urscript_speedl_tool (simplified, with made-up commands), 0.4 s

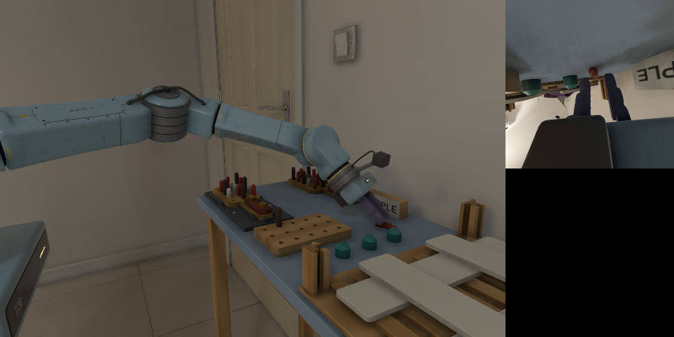R 244 253 605, 58 70 -41, 58 0 82, 20. Base. Camera 278, -1 23 97, 100 4 0

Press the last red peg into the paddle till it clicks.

speedl(in_tool([0.013, 0.006, 0.015, 0.00, 0.00, 0.00]), a=5)
rq_move(183)
set_base([0.000, 0.000, 0.000])
